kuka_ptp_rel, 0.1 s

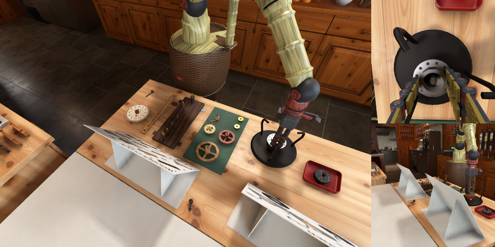R joints -71 44 26 64 0 46 145, 262 672 90, 0 0 -100, 96 28 0, 49. Torso joints 298. Base. Camera 838 736 810, -41 -47 -78, -68 73 -8

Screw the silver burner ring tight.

PTP_REL {A1 0.15, A2 -0.04, A3 0.04, A4 0.04, A5 0.57, A6 -0.09, A7 5.34}
GRIP(62.5)
